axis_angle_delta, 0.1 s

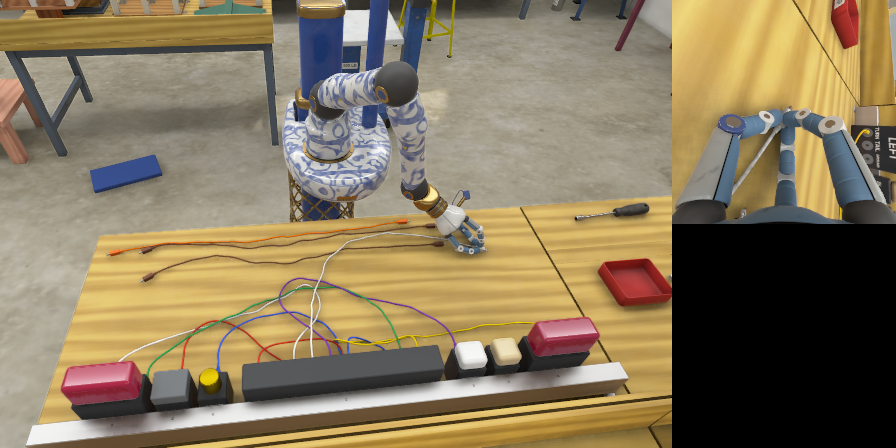R 416 385 15, 42 71 -56, 89 -19 43, 5, tips 0 -10 144, 6 4 143, -9 11 145. Base. Camera 1208 -140 962, -69 10 -72, 12 99 2

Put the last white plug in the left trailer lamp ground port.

position: 0.1 0.0 0.2; rotation: -0.85 0.50 -0.16 0.5; gripper: 0.0; thumb: 0.0 0.2 -0.1; index: -0.1 0.0 0.0; middle: 0.5 -0.9 -0.3
base: 0.0 0.0 0.0
